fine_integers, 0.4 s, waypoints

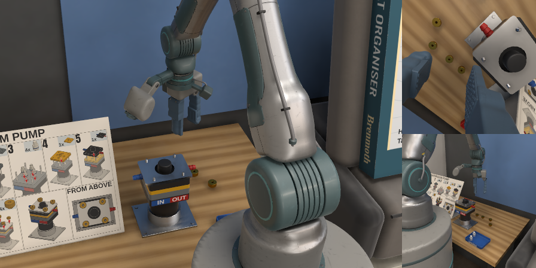R 522 74 244, 1 -1 -100, -55 84 -1, 46. Base. Camera -619 366 1086, 77 -24 -59, -26 -96 5
52174,7437,24379,-8991,30071,-162,4637,0,0,0

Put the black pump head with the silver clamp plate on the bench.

45980,14415,22918,-1048,31367,14,4637,-11,8,3
